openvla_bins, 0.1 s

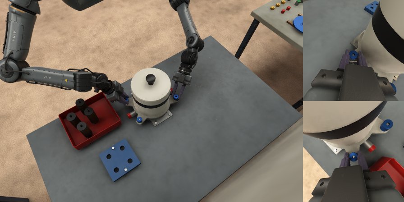R -138 -7 1056, 50 42 76, -1 88 -48, 26. L 135 -30 1065, -30 94 19, -93 -33 18, 26. Base. Camera 994, -1 -48 -88

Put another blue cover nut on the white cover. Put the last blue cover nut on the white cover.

128 128 128 127 129 128 99 128 128 128 128 129 128 99 128 128 128
